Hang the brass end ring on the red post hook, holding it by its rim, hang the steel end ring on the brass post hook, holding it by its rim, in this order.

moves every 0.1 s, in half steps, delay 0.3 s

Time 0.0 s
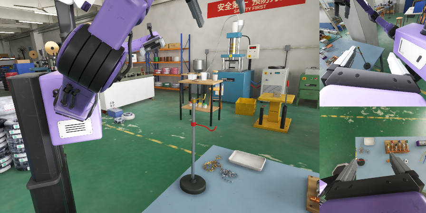C515 R542478383545580540583480447094e473500332 L491493482496526403407536513094e417497566

hold
R503504508500504500500
R509510521502510499500
R517520542503520498500
R524530560503528498500
R530536575505536496500
R534540583505540496500
R536542586506542495500
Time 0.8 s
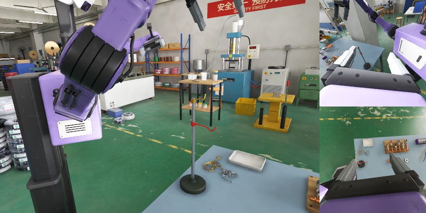C515 R545482391551578535574480436094e475501333 L491493482496526403407536513094e417497566

R535544587506542495497
R535544587506542495500
R533544586506542495500
R533544586506542495500
R535546584506542495495
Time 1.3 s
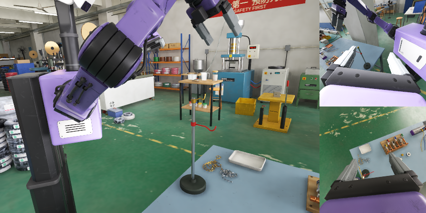C515 R552491409562576521551481416091e482498340 L491493482496526403407536513094e417497566

R535546584506544495500
R532546584506544495500
R530548585506542495500
R529550584506542495495
R531552582506542495500
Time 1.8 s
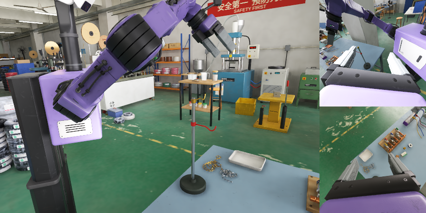C515 R560502429568573502519484403086e490492357 L491493482496526403407536513094e417497566

R530554581505542494500
R528558579505542494500
R527562578506542495495
R525570574506542495500
R522578571506542495497
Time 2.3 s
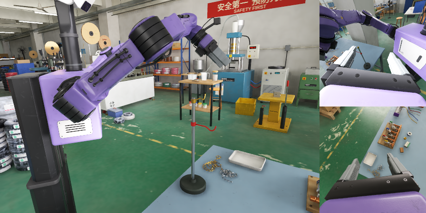C515 R568515449567571480482489402076e497490382 L491493482496526403407536513094e417497566

R516590563505540496500
R513600556505538496500
R507612542505534496500
R502618532505532496500
R497622520505526496500
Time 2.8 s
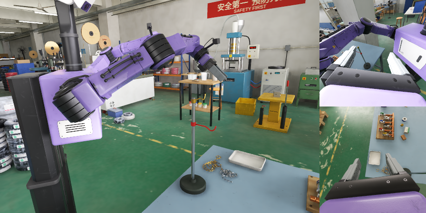C515 R572535465560570462451494413073e499500410 L491493483496526403407536513094e417497566

R493622511503522498500
R491624502503520498500
R489622496502518499500
R488624491502516499500
R489622486502514499500
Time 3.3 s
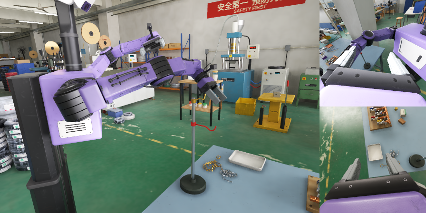C515 R571564468553570452435498424073e499516422 L491493482496526403407536513094e417497566

R490622480503514498500
R491620472503512498500
R493612465502510499500
R493600462500508500500
R496580465
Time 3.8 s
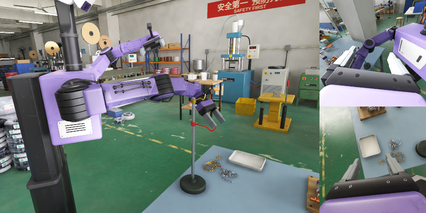C515 R569592464548570448427500432073e500531423 L491493483496526403407536513094e417497566

R496560472503504500500
R498536481
R498518491
hold
hold
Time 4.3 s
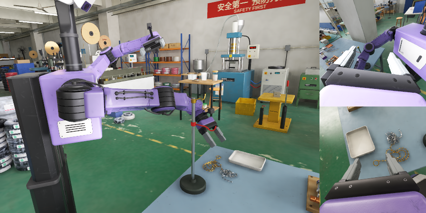C515 R568607457546571446424500435073e502540419 L491493482496526403407536513094e417497566

R500502500498500501478
R502514496500502500500
R503528490500504500472
R503540488500506500500
R504542489500506500500
